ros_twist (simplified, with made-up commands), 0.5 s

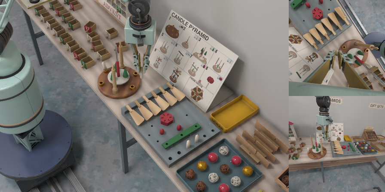R 323 -595 125, -1 -2 -100, -42 91 -1, 12. Base. Camera -647 -1267 1281, 54 37 -75, 56 -83 -1

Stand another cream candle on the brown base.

twist: {linear: {x: 0.076, y: 0.116, z: -0.069}, angular: {x: 0.00, y: 0.00, z: 0.00}}
gripper: {position: 0.000}
cmd_vel: {linear: {x: 0.000, y: 0.000}, angular: {z: 0.000}}
